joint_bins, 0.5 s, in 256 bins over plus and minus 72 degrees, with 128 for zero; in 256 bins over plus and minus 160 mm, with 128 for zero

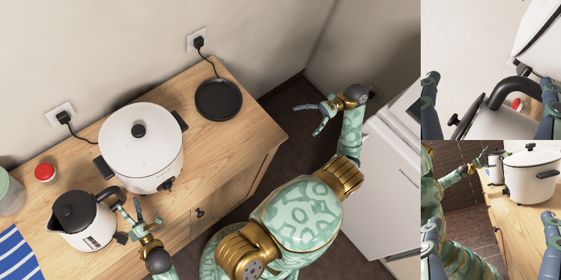R joints 7 35 51 128 134 -102 65, 231 -235 254, 18 97 -16, 97 -20 -11, 83, tips 0 -50 96, 0 49 97. L joints -32 34 33 138 21 -2 53, 341 305 206, 96 -10 26, 19 -46 -87, 83, tips 0 50 96, 0 -49 97. Torso joints 324. Camera 28 321 1145, 32 -30 -90, -61 -79 5

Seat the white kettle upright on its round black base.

128 128 128 128 128 128 128 255 128 128 128 128 128 128 130 124 126 129 128 124 128 255 128 128 128 128 128 128 128
